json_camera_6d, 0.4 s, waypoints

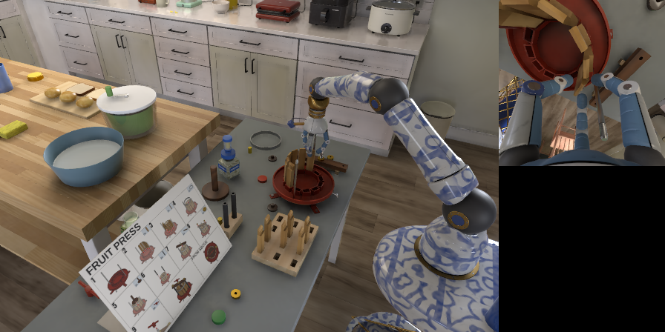R 240 -59 1345, 0 83 56, 47 -50 73, 32, tips 0 -24 146, 22 13 147, -20 12 146. Base. Camera 1703, -1 -79 -61
{"arm": {"position": [0.240, -0.059, 1.345], "rotation": [-0.885, -0.265, 0.382, 0.465, -0.498, 0.732], "gripper": 0.032, "thumb": [0.000, -0.024, 0.146], "index": [0.022, 0.013, 0.147], "middle": [-0.020, 0.012, 0.146]}, "base": [0.000, 0.000, 0.000]}

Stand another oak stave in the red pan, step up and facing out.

{"arm": {"position": [0.240, -0.070, 1.337], "rotation": [-0.885, -0.265, 0.382, 0.465, -0.498, 0.732], "gripper": 0.033, "thumb": [0.000, -0.025, 0.146], "index": [0.021, 0.012, 0.147], "middle": [-0.020, 0.012, 0.146]}, "base": [0.000, 0.000, 0.000]}
